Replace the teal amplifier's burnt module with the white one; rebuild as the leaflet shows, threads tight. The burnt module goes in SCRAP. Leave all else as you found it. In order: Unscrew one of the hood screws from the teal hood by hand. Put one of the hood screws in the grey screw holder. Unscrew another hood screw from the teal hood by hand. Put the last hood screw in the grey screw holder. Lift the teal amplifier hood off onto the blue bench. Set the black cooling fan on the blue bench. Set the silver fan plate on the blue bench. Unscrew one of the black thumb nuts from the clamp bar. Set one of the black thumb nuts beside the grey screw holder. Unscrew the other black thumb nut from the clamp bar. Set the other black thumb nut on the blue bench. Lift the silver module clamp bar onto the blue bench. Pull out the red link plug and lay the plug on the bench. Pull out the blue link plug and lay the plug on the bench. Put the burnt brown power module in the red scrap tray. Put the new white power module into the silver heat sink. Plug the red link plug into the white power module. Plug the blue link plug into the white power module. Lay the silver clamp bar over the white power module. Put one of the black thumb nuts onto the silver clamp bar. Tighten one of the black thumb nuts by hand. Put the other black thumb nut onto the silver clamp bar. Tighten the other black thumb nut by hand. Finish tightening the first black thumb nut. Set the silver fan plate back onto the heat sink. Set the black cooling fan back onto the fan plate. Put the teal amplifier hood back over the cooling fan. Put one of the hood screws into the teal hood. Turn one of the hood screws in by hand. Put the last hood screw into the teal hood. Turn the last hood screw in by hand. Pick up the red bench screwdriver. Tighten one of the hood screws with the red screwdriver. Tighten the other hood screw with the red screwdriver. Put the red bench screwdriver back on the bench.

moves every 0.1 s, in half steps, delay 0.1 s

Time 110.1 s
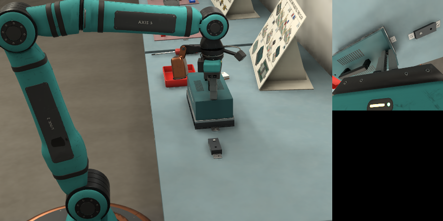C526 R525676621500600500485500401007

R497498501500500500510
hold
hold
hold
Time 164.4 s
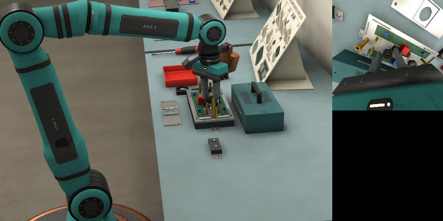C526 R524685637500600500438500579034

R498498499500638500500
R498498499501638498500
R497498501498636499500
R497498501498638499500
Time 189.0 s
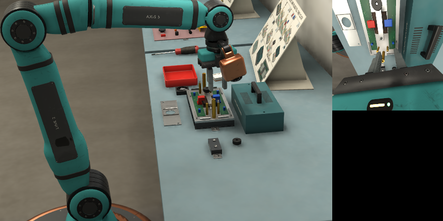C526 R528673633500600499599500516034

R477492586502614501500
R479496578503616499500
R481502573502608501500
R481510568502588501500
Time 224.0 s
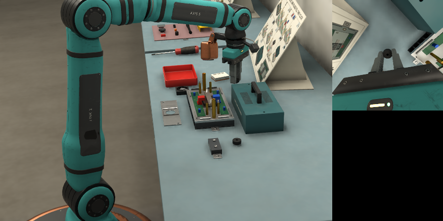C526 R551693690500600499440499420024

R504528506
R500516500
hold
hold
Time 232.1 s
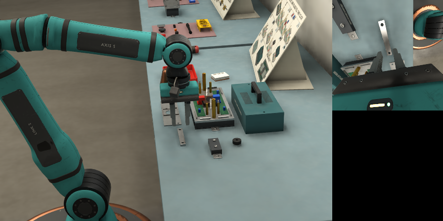C526 R499690611500600500400500493030

R545446596
R550452610
R553456617
R556462616
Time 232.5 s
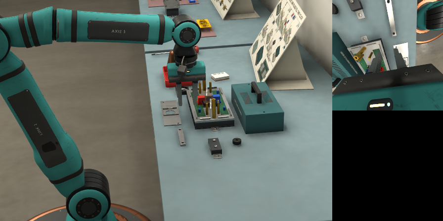C526 R506680625500600499400500493034

R549478607
R541500590
R525522557
R512534527
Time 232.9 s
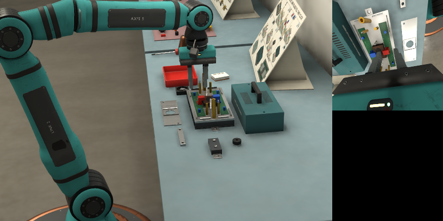C526 R515675644500600499400500493034

R502530505
R498520499
R498510499
hold
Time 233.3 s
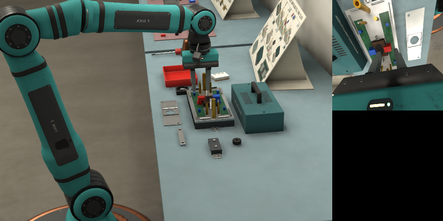C526 R517681647500600500400500493034

hold
hold
R498514499
R500528500
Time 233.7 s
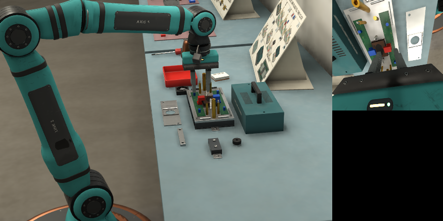C526 R517681647500600500400500493034

R500538500
R498534499
R498524499
R498512499
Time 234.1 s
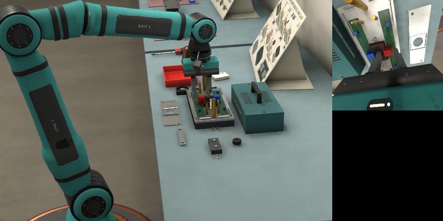C526 R517687647500600500400500493034

hold
R498500499
R498500499501500498466
hold
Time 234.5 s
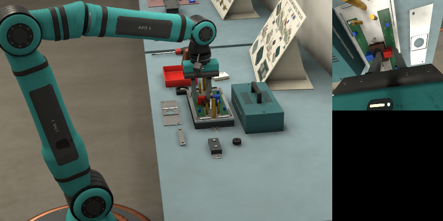C526 R517689647500600500400500493032

hold
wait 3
R498476499
R498452499
R499424502
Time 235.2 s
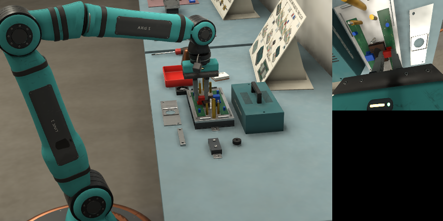C526 R517688647500600500400500493021

R500418509
R504430535
R509446563
R515466594
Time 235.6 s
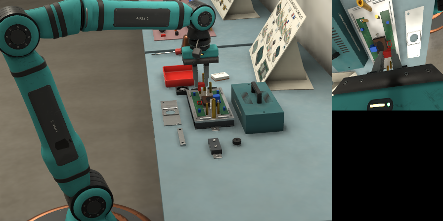C526 R517676649501600500400501493021

R522478614
R520486627
R521492630
R520496627
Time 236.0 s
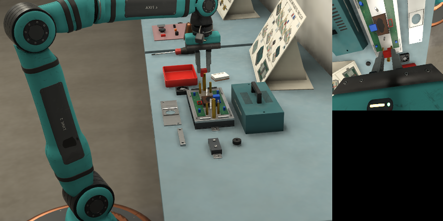C526 R521671667500600499400500493021

R520504618
R516522597
R511544570
R505566539
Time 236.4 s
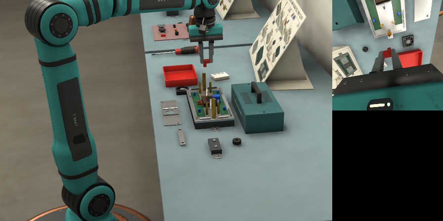C526 R524672688500600499400500493021

R500578515
R499586502
R499584497
R499570497
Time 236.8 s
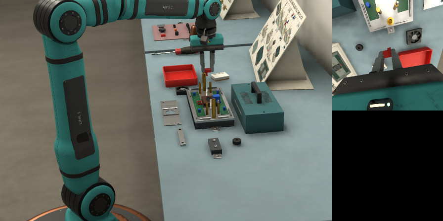C526 R525684693500600500400500493021

R499554497
R498532499
R498520499
hold
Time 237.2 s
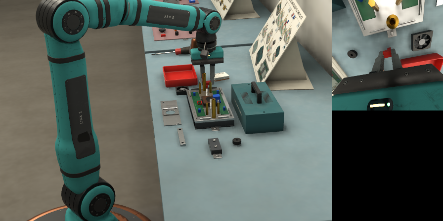C526 R525695693500600500400500493021

R499502497500500500513
hold
hold
R500498500
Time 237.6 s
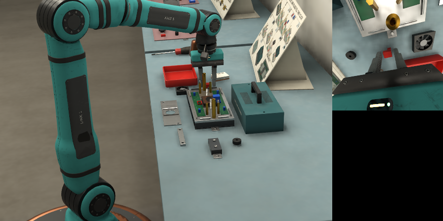C526 R525697693500600500400500493034

hold
hold
R498474499
R498450499
R498424499
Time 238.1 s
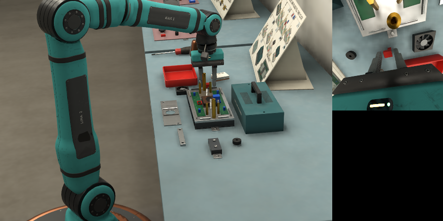C526 R525696693500600500400500493034

R499416497
R499412493
R499416482
R502434455
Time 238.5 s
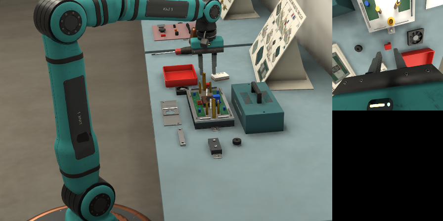C526 R525683693500600500400500493034

R506458426
R509482395
R510494378
R511502367
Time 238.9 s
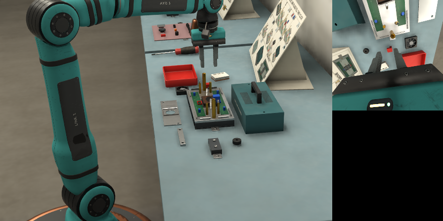C526 R526674682500600500400500493034

R511508367
R512514374
R510520388
R506526417
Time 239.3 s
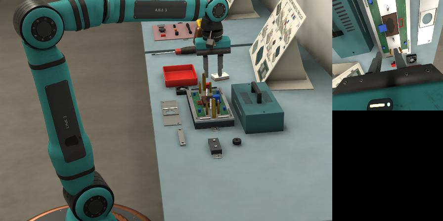C526 R528675660500600501400500493034

R503530449
R501524474
R499516487
hold
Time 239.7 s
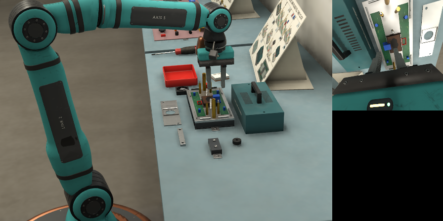C526 R529680649500600500400500493034

hold
hold
R498514499
R498530499
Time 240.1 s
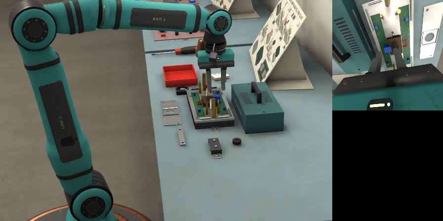C526 R529681648500600500400500493034

R498538499
R497534501
R497522501
R498512499
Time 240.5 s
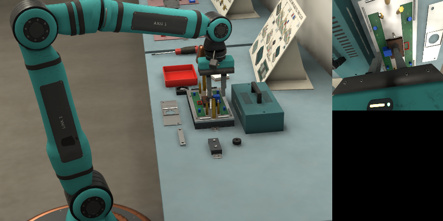C526 R529687648500600500400500493034

R498506499
hold
hold
hold
